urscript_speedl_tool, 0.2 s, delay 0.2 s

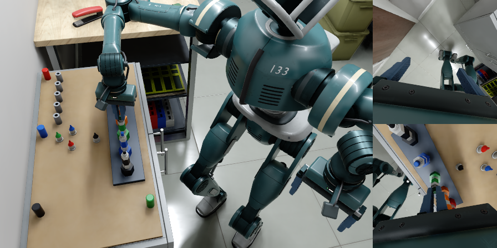R -177 800 695, 0 100 0, -100 0 8, 8. L 315 662 326, 0 100 0, -71 0 70, 110. Base. Camera 939, 3 77 64, 100 -4 0

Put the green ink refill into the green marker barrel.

speedl(in_tool([0.000, 0.000, 0.000, 0.00, 0.00, 0.00]), a=5) # right
rq_move(175) # right
speedl(in_tool([0.000, 0.000, 0.000, 0.00, 0.00, 0.00]), a=5) # left
rq_move(0) # left
set_base([0.000, 0.000, 0.00])
